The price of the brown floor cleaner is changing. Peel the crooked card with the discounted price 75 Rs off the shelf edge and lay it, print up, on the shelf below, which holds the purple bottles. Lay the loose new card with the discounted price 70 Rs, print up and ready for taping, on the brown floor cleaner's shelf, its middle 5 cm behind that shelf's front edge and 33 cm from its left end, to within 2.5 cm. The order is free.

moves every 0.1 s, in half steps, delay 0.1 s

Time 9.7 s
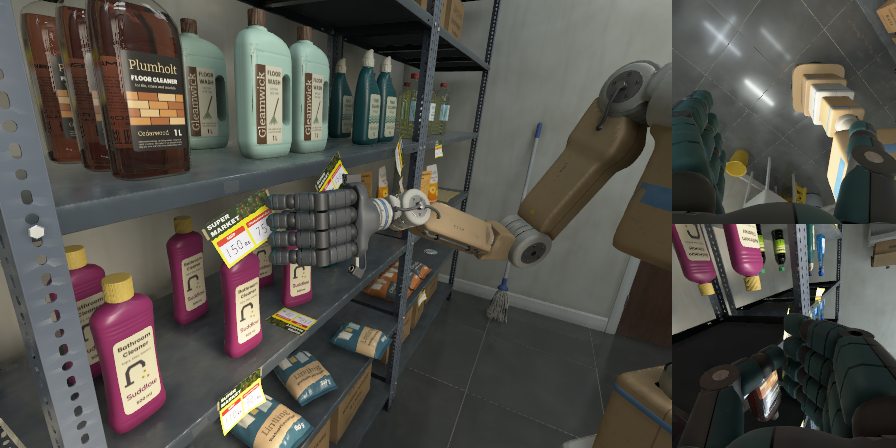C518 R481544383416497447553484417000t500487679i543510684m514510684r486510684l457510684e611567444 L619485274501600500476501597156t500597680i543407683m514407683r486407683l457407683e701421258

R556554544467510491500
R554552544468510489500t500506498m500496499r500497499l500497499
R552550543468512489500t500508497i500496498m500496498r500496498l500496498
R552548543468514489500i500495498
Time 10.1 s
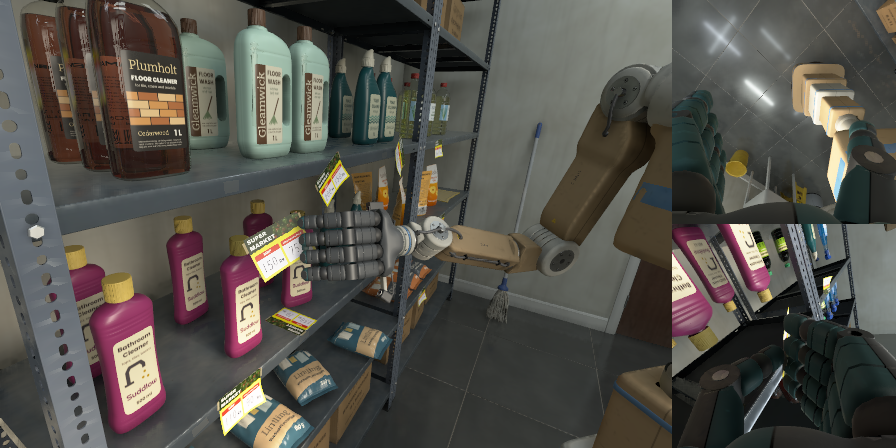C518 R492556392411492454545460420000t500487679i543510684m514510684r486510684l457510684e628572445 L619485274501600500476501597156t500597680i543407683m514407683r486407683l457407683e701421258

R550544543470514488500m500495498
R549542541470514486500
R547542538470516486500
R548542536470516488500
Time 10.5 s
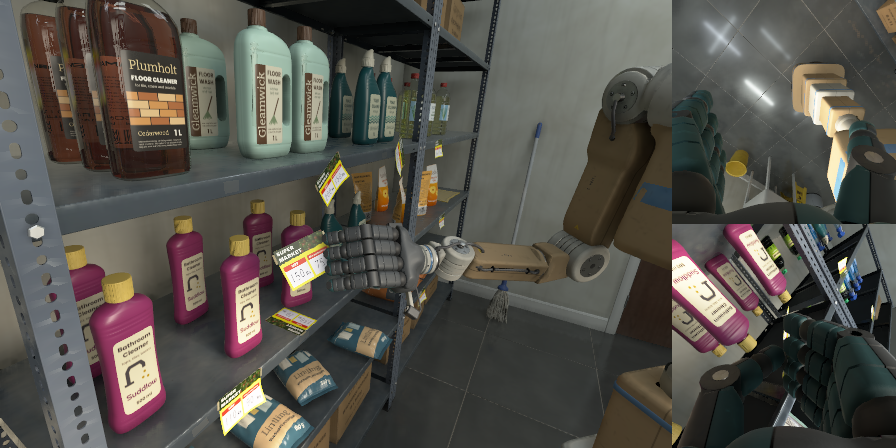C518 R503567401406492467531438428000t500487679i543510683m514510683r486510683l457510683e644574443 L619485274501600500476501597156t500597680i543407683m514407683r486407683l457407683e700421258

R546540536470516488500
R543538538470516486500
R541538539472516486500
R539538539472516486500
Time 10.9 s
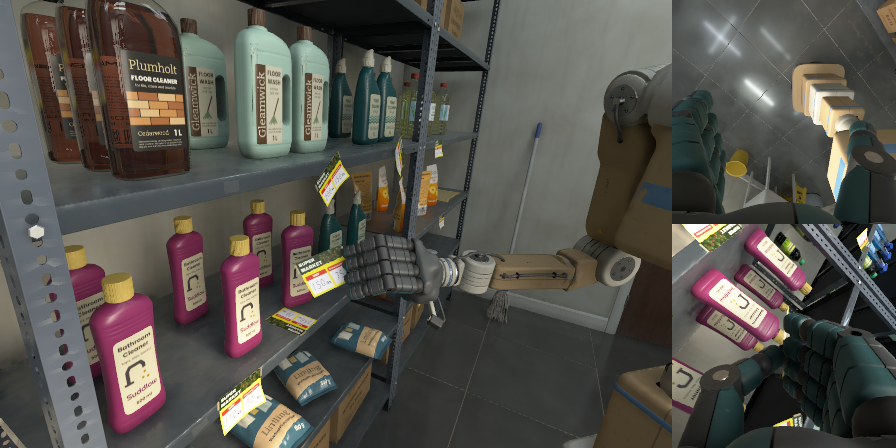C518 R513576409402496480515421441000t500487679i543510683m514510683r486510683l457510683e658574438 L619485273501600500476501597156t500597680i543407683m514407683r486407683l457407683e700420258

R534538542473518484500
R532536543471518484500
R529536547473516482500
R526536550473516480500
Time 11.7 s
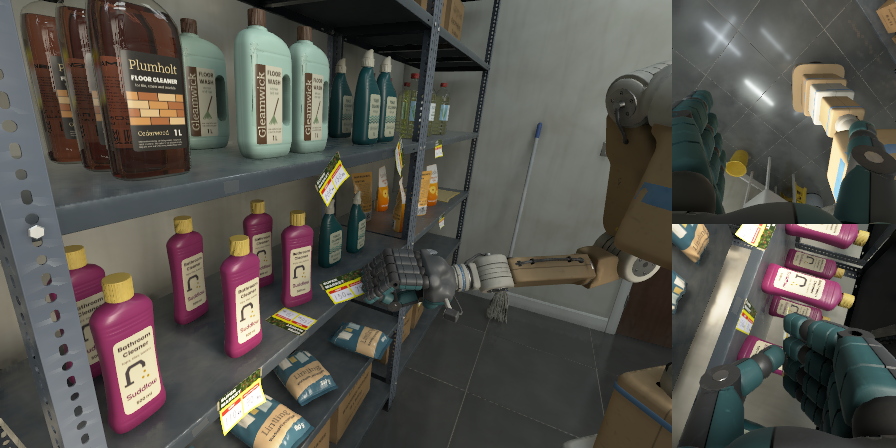C518 R524593429402519502481404479000t500487679i543510683m514510683r486510683l457510683e670571439 L619485274501600500476501597156t500597680i543407683m514407683r486407683l457407683e700420259

R508530553475514481500
R505526546479514483500
R503520535482510486500
R503514525488508489500
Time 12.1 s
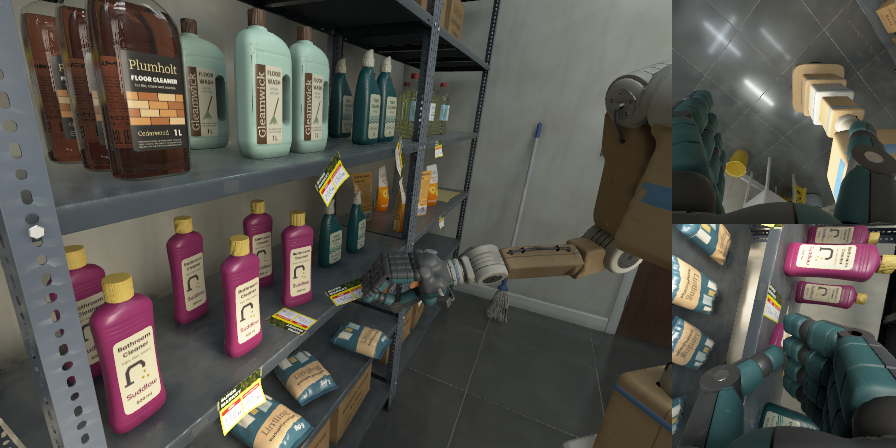C518 R526601439406533507467406498000t500487679i543510683m514510683r486510683l457510683e669570449 L619485274501600500476500597156t500597680i543407683m514407683r486407683l457407683e700420258

R503504515493504493500
R503498505498502498500t500507497i500496499m500496499r500497499l500497499
Rt500505498i500497499m500497499
hold
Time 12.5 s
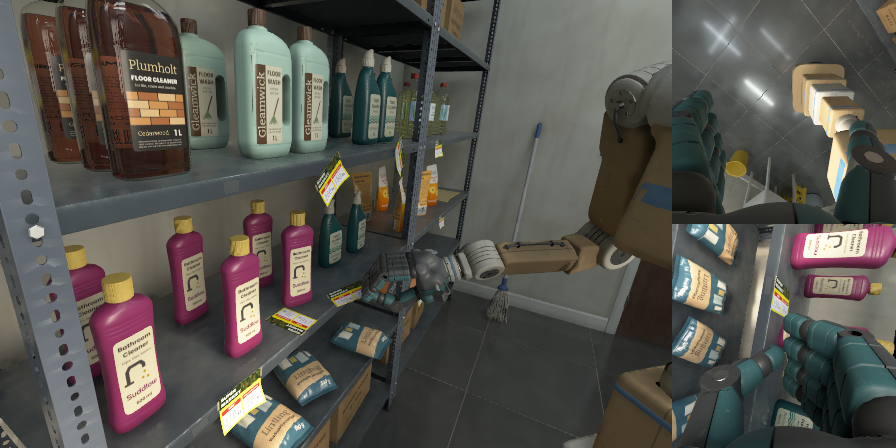C518 R526602442408538508463407503000t500487679i543510684m514510684r486510684l457510684e668569453 L619485274501600500476501597156t500597680i543407683m514407683r486407683l457407683e700420258

R502498502r500497499l500497499
hold
R502500511500504500500
R506502528500514500500
R509504547500522500500
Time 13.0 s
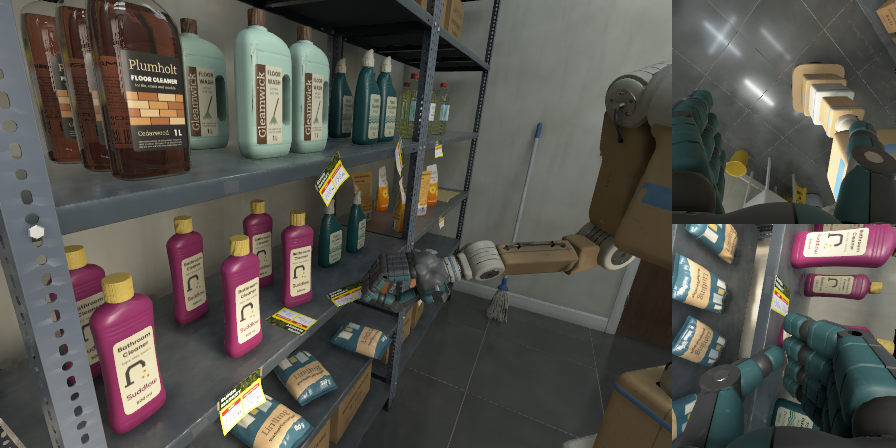C518 R526602443408538509463407503000t500487679i543510684m514510684r486510684l457510684e668569452 L619485274501600500476501597156t500597680i543407683m514407683r486407683l457407683e700420259

R512506560500528500500
R513508568500534500500t500507498i500496499
R512508572500536500500t500508497i500495498m500496498r500496498l500496498
R508510571502536502500m500495498
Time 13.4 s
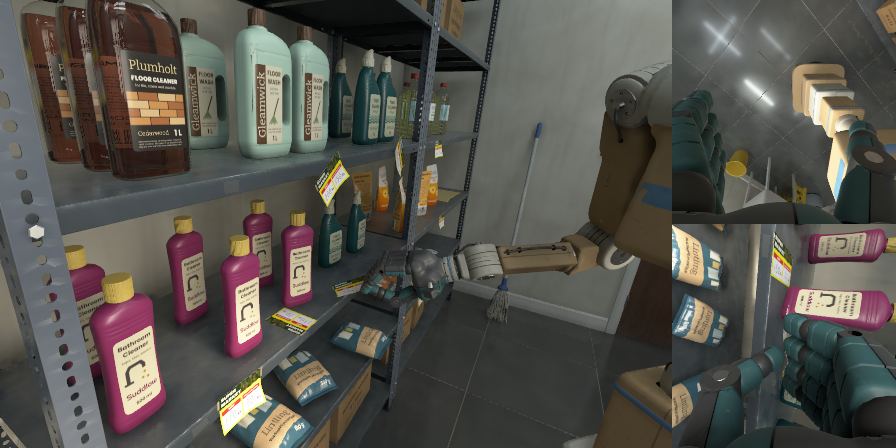C518 R528604455411538527464408511000t500487679i543510684m514510684r486510684l457510684e668569452 L619485274501600500476501597156t500597680i543407683m514407683r486407683l457407683e700420258

R500512569502534502500
R487516563502530502500
R473520554504524503500
R470526539503516505500
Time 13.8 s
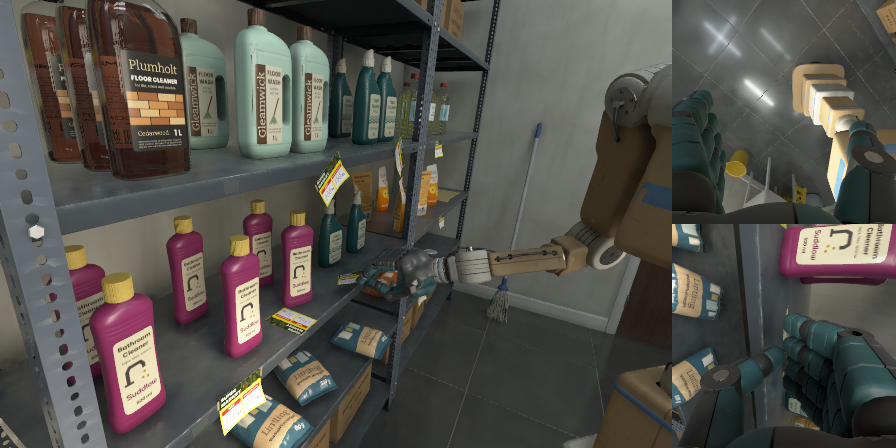C518 R528607470420537547469407519000t500488679i543510683m514510683r486510683l457510683e661570454 L619485274500600500476500597156t500597680i543407683m514407683r486407683l457407683e700420259

R476530526503510505500
R489532514504506503500
R497530505504504503500
R502528502502502502500t500507498m500496499r500496499l500496499
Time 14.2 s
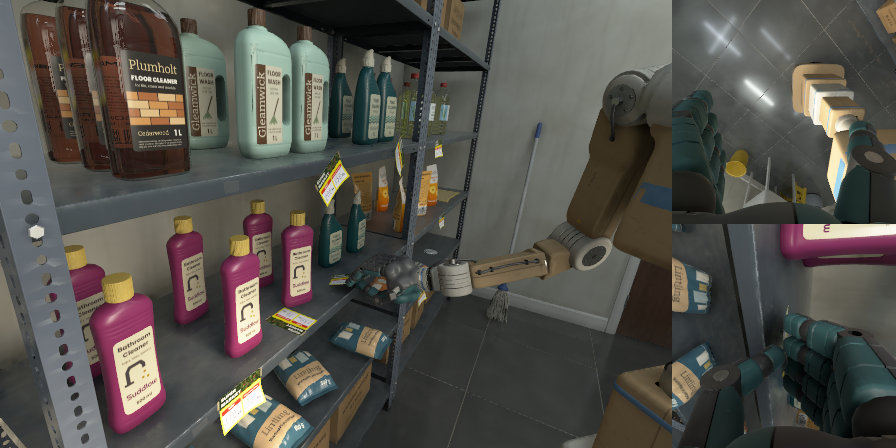C518 R522614476423533555473406519000t500488679i543510683m514510683r486510683l457510683e653571454 L619485274500600500476501597156t500597680i543407683m514407683r486407683l457407683e700421258

R502524500502500502500t500505498i500496499m500497499r500497499l500497499
R502518500
hold
hold
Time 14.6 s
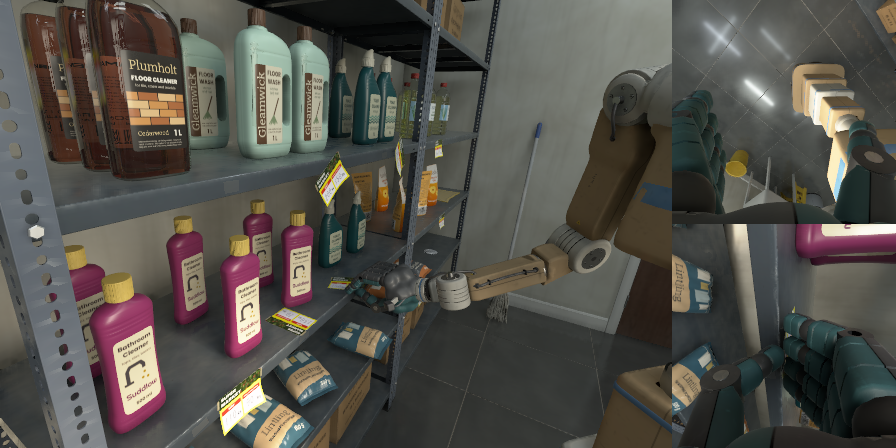C518 R522620476423531556475405518000t500487680i543510684m514510684r486510684l457510684e651572451 L619485274500600500476501597156t500597680i543407683m514407683r486407683l457407683e700421258

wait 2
Rt500504498i500497499r500498499l500498499
Rt500501500i500499500m500499500r500499500l500499500
Rt500499500i500501500m500501500r500501500l500501500
Rt500499500i500502500m500502500r500502500l500502500
Rt500498500i500502500m500502500r500502500l500502500
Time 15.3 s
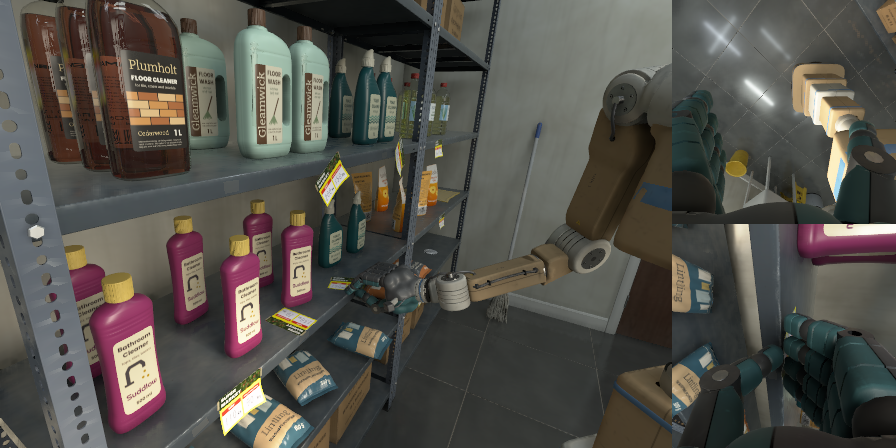C518 R522620476423531556475405518000t500486680i543511684m514511684r486511684l457511684e651572451 L619485274501600500476501597156t500597680i543407683m514407683r486407683l457407683e700420258

Rt500498500i500503500m500503500r500503500l500503500
Rt500494500i500506500m500506500r500506500l500506500
Rt500488500i500511500m500511500r500511500l500511500
Rt500485500i500514499m500514499r500514499l500514499
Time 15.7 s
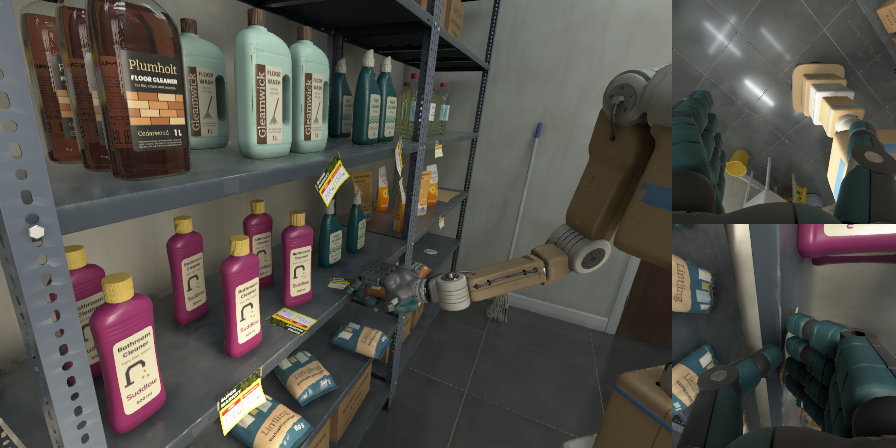C518 R522620476423531556475405518005t500484680i543514684m514514684r486514684l457514684e651572451 L619485274501600500476501597156t500597680i543407683m514407683r486407683l457407683e700420258

Rt500488500
Ri500506500m500506500r500506500l500506500
hold
hold
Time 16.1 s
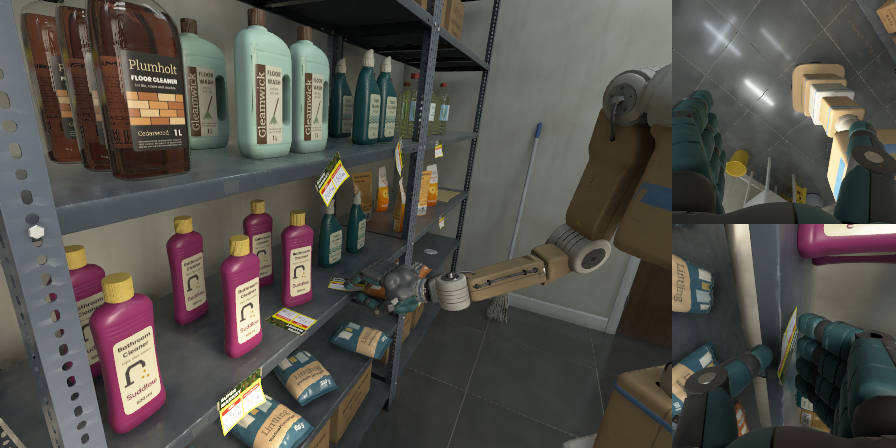C518 R522620476423531556475405518031t500471680i543527683m514527683r486527683l457527683e651572451 L619485274501600500476501597156t500597680i543407683m514407683r486407683l457407683e700420258

R500498502498500500500
R500498502496500497500
R499496504495498493500
R499496504496498491500
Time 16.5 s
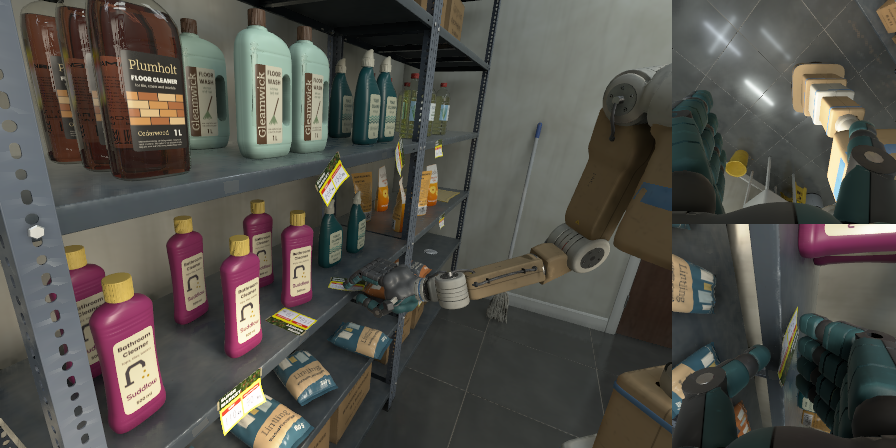C518 R522620476424534555473406520033t500469680i543528684m514528684r486528684l457528684e651572452 L619485274501600500476501597156t500597680i543407683m514407683r486407683l457407683e700420258

R497498505494498491500
R495498505492498490500
R495496505492498488500
R497496505492498488500
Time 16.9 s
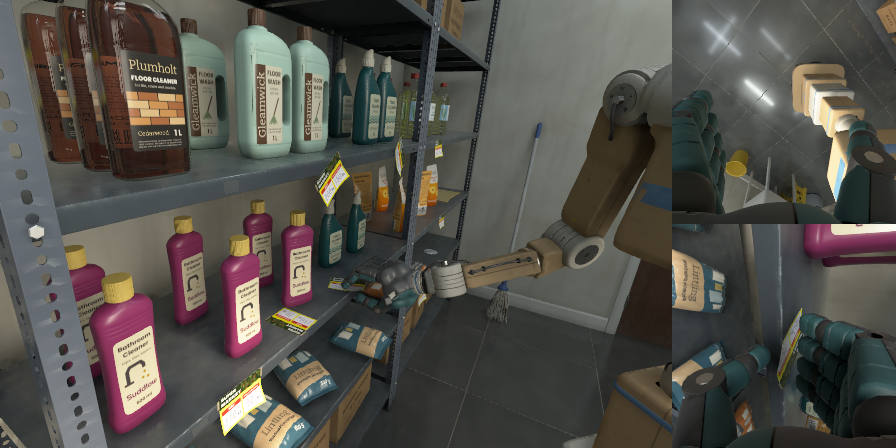C518 R521620477426542552465409524033t500469680i543528684m514528684r486528684l457528684e650571456 L619485274501600500476501597156t500597680i543407683m514407683r486407683l457407683e700420258

R495496505492498490500
R495498505492498490500
R497498504493498493500
R498496502495500495500
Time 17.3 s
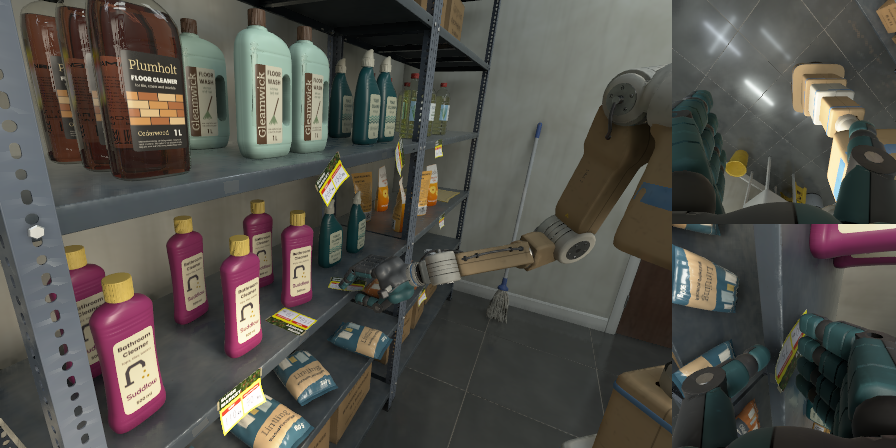C518 R520621478429551548458414528033t500469680i543528684m514528684r486528684l457528684e647570460 L619485274501600500476501597156t500597680i543407683m514407683r486407683l457407683e700421258

hold
R502498500500500498500
hold
R502498500
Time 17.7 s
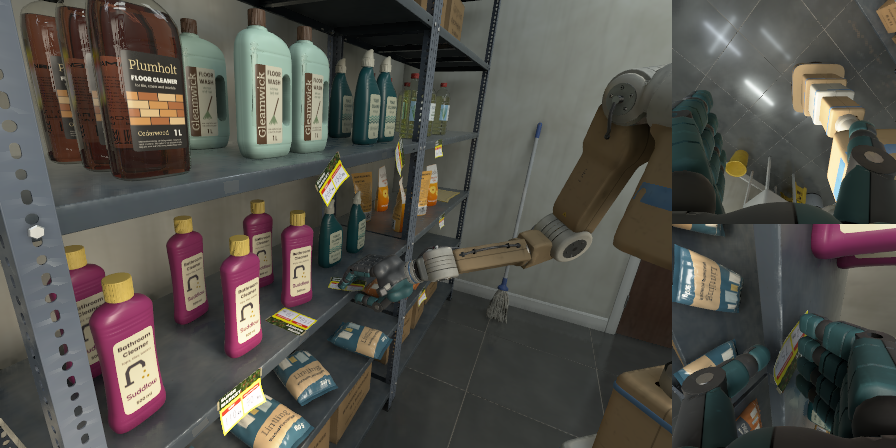C518 R520621478430553548456415529033t500469680i543528684m514528684r486528684l457528684e646569461 L619485274501600500476501597156t500597680i543407683m514407683r486407683l457407683e700421258

hold
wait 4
R516496493
R531494488
R542494486
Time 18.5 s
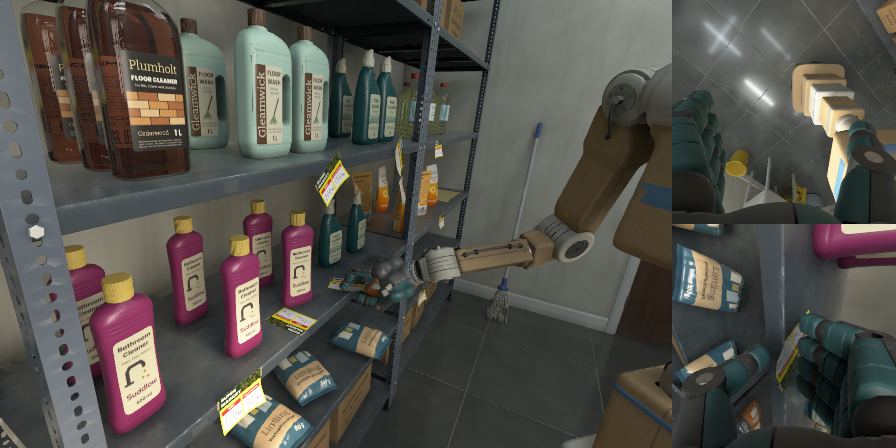C518 R522621477430553548456415530033t500469680i543528684m514528684r486528684l457528684e647569461 L619485274501600499476501597156t500597680i543407683m514407683r486407683l457407683e700420258

R541490488
R533482497
R521474506
R503476513
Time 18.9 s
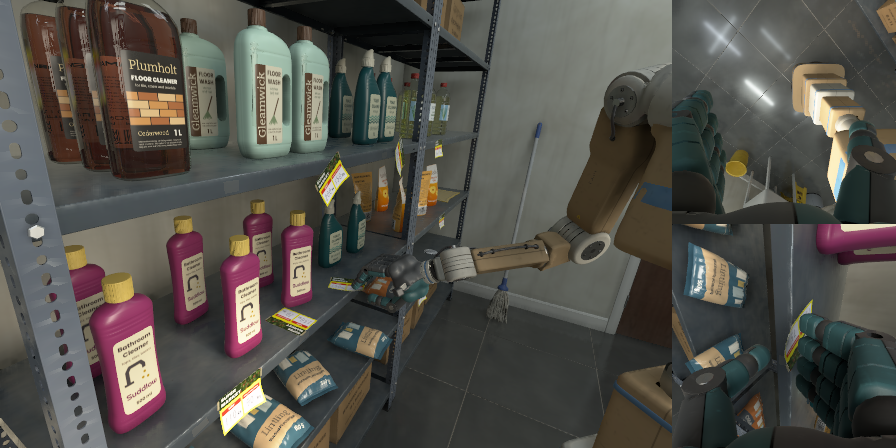C518 R530618475430553547456415529033t500469680i543528684m514528684r486528684l457528684e656569459 L619485274501600500476501597156t500597680i543407683m514407683r486407683l457407683e700420258

R489484516
R480492516
R480496516
R481496514
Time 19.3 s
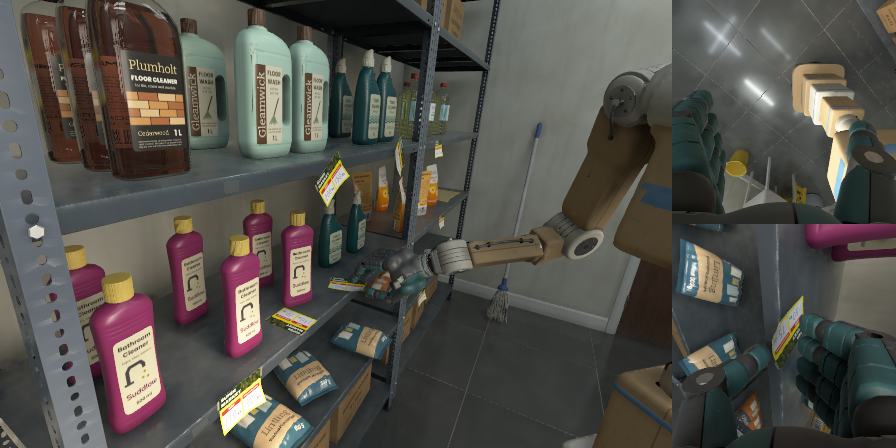C518 R527615478430553547456415529033t500469680i543528684m514528684r486528684l457528684e654568463 L619485274501600500476501597156t500597680i543407683m514407683r486407683l457407683e700420259

R481496512
R481496510
R483498511
R492498509
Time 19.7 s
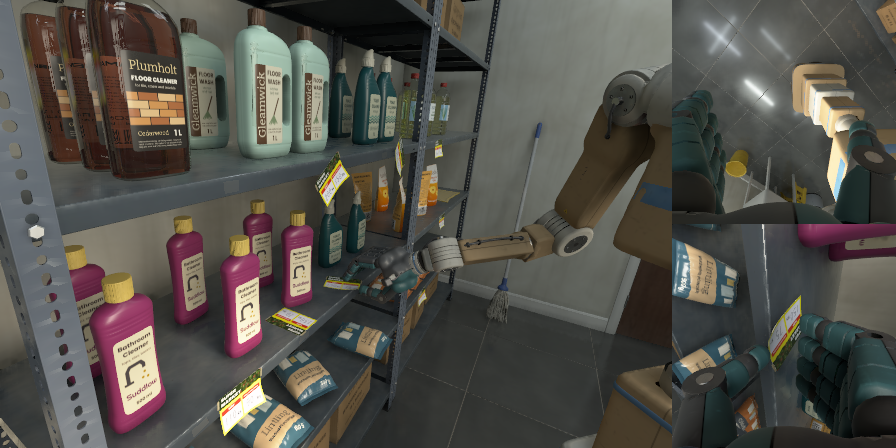C518 R522615481430553548456415529033t500469680i543528684m514528684r486528684l457528684e649567466 L619485274500600500476501597156t500597680i543407683m514407683r486407683l457407683e700421258

hold
hold
hold
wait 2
R500498498
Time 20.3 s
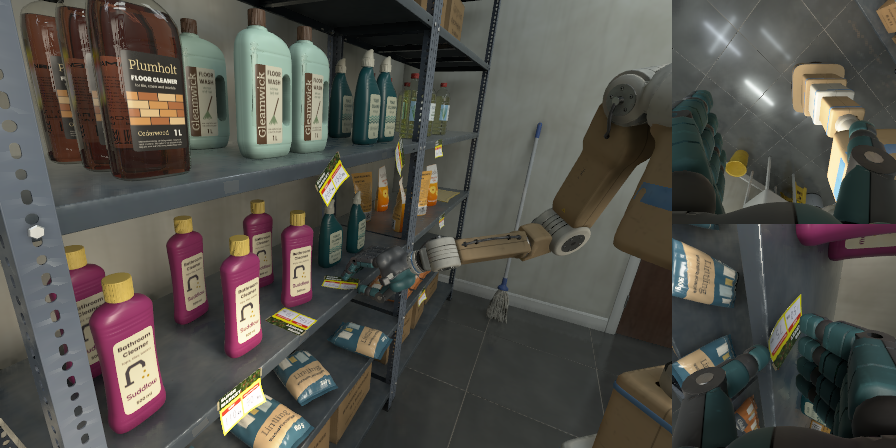C518 R522615482430553548456415529033t500469680i543528684m514528684r486528684l457528684e648567467 L619485274501600499476501597156t500597680i543407683m514407683r486407683l457407683e700421258

hold
hold
hold
R518496481
R529496457500498502500
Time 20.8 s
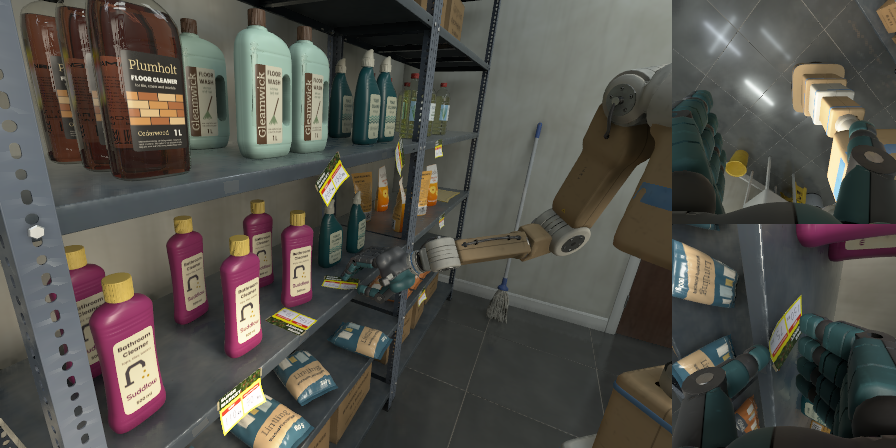C518 R521616481430553548456415529033t500469680i543528684m514528684r486528684l457528684e648567466 L619485274501600499476501597156t500597680i543407683m514407683r486407683l457407683e700420258

R513498435500488502500
R489498424501478504500
R468498418501472504500
R456500417501468504500
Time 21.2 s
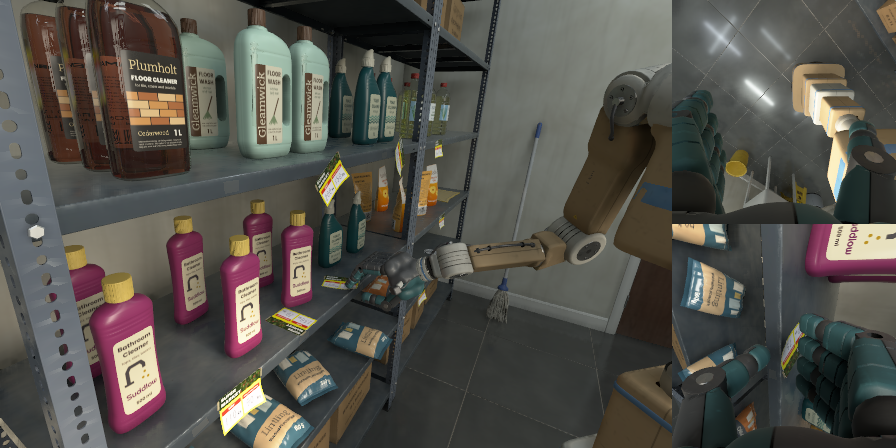C518 R523615468425552541455414525033t500469680i543528684m514528684r486528684l457528684e653570458 L620485274501600499476501597156t500597680i543407683m514407683r486407683l457407683e700420259

R452500417499466506500
R454498417499464506500
R455498419501464506500
R453498419499464506500
